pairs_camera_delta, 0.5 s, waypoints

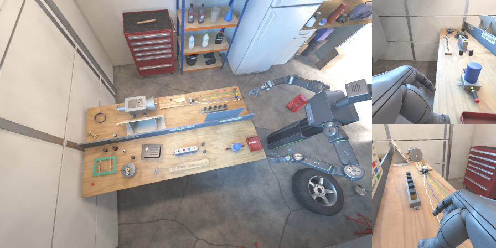R 727 -312 1510, -33 81 49, -89 -44 14, 30, tips 13 10 104, 12 69 105, 5 36 62, -8 34 55, -18 33 50. L 783 290 1272, -39 -20 90, 82 -52 24, 30, tips 13 -10 105, 12 -68 106, 5 -36 62, -8 -34 55, -18 -33 50. Base. Camera 1447, 4 -37 -93

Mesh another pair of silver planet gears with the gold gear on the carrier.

R: position x=+0 y=+0 z=+0 rotation rx=+0.1 ry=+0.0 rz=+0.0 grip=-1 thumb thumb_x=+0 thumb_y=+0 thumb_z=+0 index index_x=+0 index_y=-1 index_z=+0 middle middle_x=+0 middle_y=+0 middle_z=+0 ring ring_x=+0 ring_y=+0 ring_z=+0 little little_x=+0 little_y=+0 little_z=+0 | L: position x=+0 y=+0 z=+0 rotation rx=+0.1 ry=+0.0 rz=+0.0 thumb thumb_x=+0 thumb_y=+0 thumb_z=+0 index index_x=+1 index_y=+0 index_z=+0 middle middle_x=+0 middle_y=+0 middle_z=+0 ring ring_x=+0 ring_y=+0 ring_z=+0 little little_x=+0 little_y=+0 little_z=+0 | base forward=+41 left=-146 turn_left=+4.1
